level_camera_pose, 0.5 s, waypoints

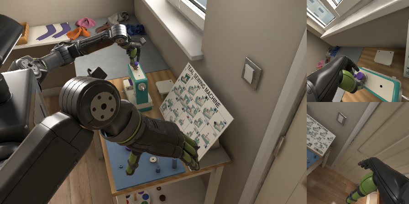R 7 419 314, 0 100 0, 96 0 29, 96, tips 15 -12 123, 21 106 124, 4 106 125, -13 107 122, -28 104 102. L -98 681 1126, 0 100 0, -39 0 -92, 20, tips 15 -22 125, 15 -71 125, 6 -43 74, -10 -40 66, -22 -39 60. Base. Camera 930, -1 64 77, 100 1 0
R502605328500600500596500529096t500500500i500500500m500500500r500500500l500500500 L475670531500600500461500408020t500500500i500500500m500500500r500500500l500500500 B500500500

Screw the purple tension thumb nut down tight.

L475670531499600500461500408008t500490498i501511498m500499500
